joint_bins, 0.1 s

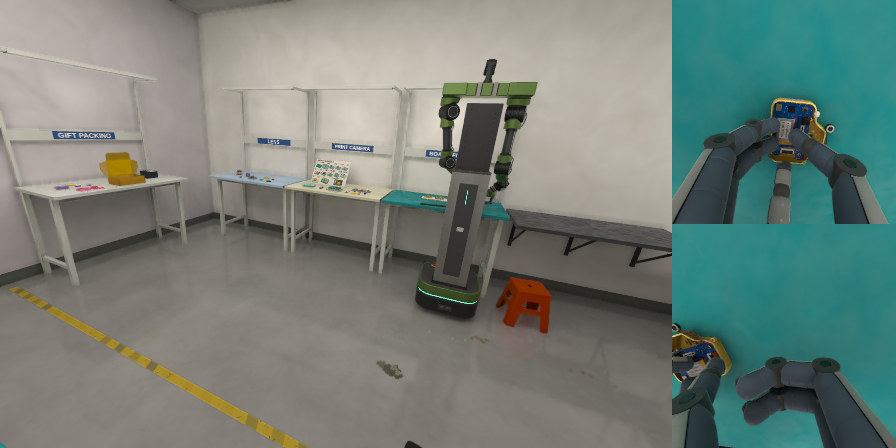R joints 14 -9 80 43 -90 65, 355 -198 822, -3 11 -99, 6 -99 -11, 37, tips 0 -75 145, 12 -22 97, -12 -22 97. L joints -60 3 70 -42 -68 -89, 335 -82 827, -1 -1 -100, 96 28 -1, 9, tips 0 14 146, 12 -13 146, -12 -12 147. Torso joints 818. Base. Camera -2362 141 1369, 89 34 -31, 38 -92 5

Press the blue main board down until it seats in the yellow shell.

128 128 127 128 129 127 73 128 128 128 128 128 128 128 128 128 128 128 128 128 128 128 0 128 126 128 128 129 128 128 129 128 128 128 128 128
